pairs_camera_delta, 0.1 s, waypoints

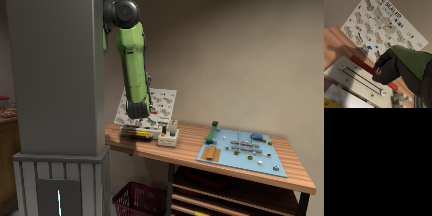R -114 15 1192, -1 98 18, 13 -18 98, 10, tips 15 33 124, 24 59 125, 6 57 125, -10 43 56. Base. Camera 1235, 4 -98 -20

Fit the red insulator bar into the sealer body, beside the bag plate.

position x=-1 y=+42 z=+7 rotation rx=+0.9 ry=+1.7 rz=-0.3 grip=-10 thumb thumb_x=+0 thumb_y=+11 thumb_z=-3 index index_x=-1 index_y=-4 index_z=-1 middle middle_x=+0 middle_y=-7 middle_z=-3 ring ring_x=+0 ring_y=-1 ring_z=+0 | base forward=+0 left=+0 turn_left=+0.0
